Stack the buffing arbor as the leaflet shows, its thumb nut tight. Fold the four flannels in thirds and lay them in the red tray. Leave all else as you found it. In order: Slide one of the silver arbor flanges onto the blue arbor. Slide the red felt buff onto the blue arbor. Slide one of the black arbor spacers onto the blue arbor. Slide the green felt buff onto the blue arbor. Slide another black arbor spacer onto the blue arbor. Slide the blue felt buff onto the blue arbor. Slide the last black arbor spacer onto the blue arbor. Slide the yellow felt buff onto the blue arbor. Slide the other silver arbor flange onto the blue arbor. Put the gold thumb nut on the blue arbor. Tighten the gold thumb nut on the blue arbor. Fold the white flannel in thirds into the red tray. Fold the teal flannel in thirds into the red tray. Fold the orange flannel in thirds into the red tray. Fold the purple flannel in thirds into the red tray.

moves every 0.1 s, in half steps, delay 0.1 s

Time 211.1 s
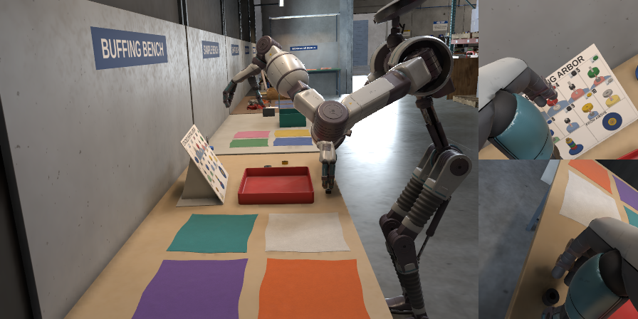C514 R587637671500600499473499404043t522526654i530589655m506589655e618619801 L504556713500600500599500490119t522514652i530370654m506370654e580568631

R498512498
R498512498e498498502
R500512498
R500512500
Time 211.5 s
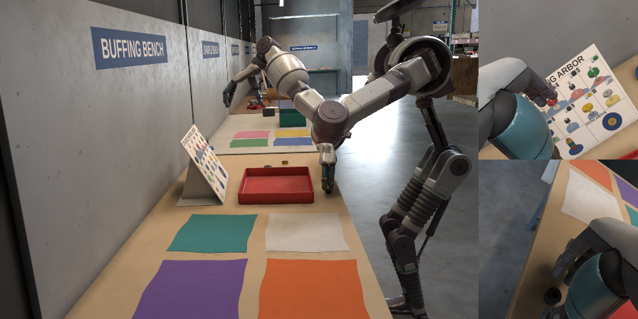C514 R587640670500600500473500404043t522526654i530589655m506589655e618619802 L504556713500600500600500490119t522514652i530370654m506370654e580568631

R500512498
R500512500
R500508500
R500506500
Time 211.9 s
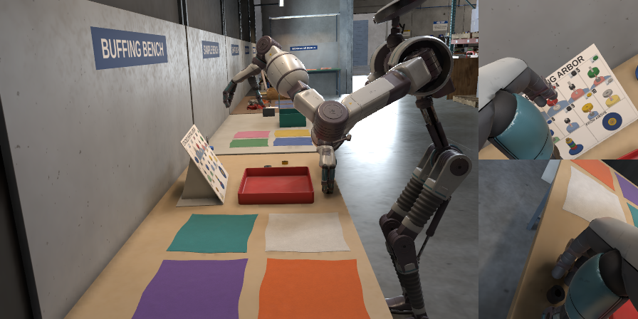C514 R587642670500600499473499404043t522526654i530589655m506589655e619620802 L504556713500600500599500490119t522514652i530370654m506370654e580568631

R500504500
R500506500
R498506500
hold
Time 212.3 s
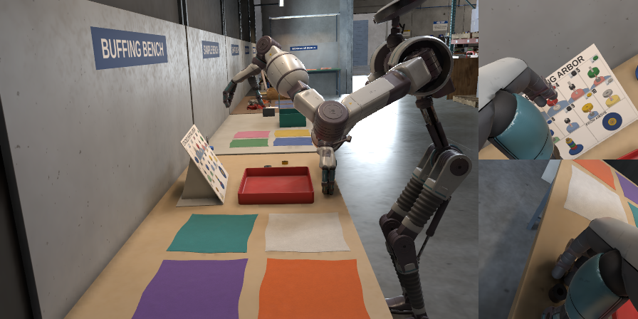C514 R587643670500600499473499404043t522526654i530589655m506589655e619620802 L504556713500600500599500490119t522514652i530370654m506370654e580567631

R500500500t500501500
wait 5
Rt499500499
Rt499503500i500497500m500498500
Rt500505500i500494500m500495500
Ri500494500m500495500
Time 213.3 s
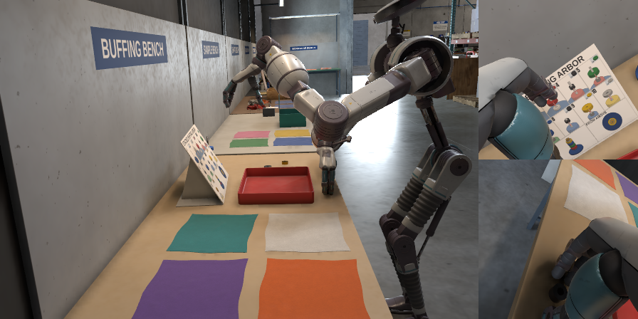C514 R587643670500600499473499404040t521528653i530588655m506588655e619620802 L504556713500600500599500490119t522514652i530370654m506370654e580568631

Rt500505500i500494500m500495500
Rt500505500i500494500m500495500
Rt500505500i500494500m500495500
Rt500505500i500494500m500494500
